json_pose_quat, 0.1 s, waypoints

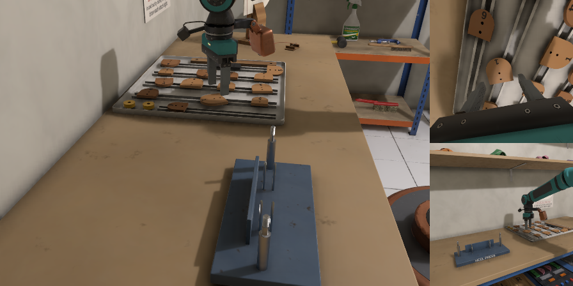R 754 19 853, 0 0 -100, 55 -84 0, 70. Camera 589 957 1213, 16 -86 -48, -98 -18 1
{"arm": {"position": [0.754, 0.019, 0.853], "rotation": [0.000, -0.959, -0.285, 0.000], "gripper": 0.070}}

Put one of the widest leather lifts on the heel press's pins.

{"arm": {"position": [0.755, 0.022, 0.828], "rotation": [0.000, -0.962, -0.273, 0.001]}}
